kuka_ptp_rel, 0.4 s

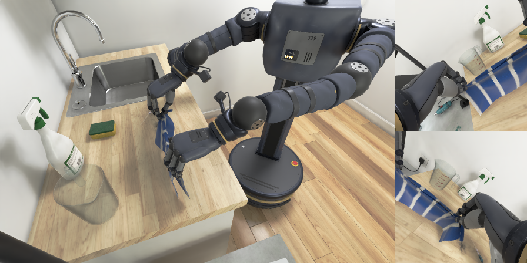R joints 60 49 -44 110 25 -104 66, 598 -341 1070, 20 -14 -97, 78 -57 24, 0, tips 16 40 125, 22 52 126, 3 47 126, -12 47 122, -28 49 109. L joints 88 -12 -80 30 88 -31 -9, 746 -191 1069, 30 -31 -91, -63 65 -42, 0, tips 17 -40 125, 22 -53 127, 5 -49 125, -12 -47 122, -28 -49 109. Torso joints 696. Camera 972 12 1482, -61 -36 -71, -46 89 -5

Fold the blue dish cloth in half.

R: PTP_REL {A1 -6.76, A2 0.49, A3 -1.58, A4 8.17, A5 -2.96, A6 -0.71, A7 5.64}
R: GRIP(0.5)
L: PTP_REL {A1 -2.63, A2 12.75, A3 -7.57, A4 22.87, A5 -15.67, A6 4.46, A7 22.74}
L: GRIP(0.5)
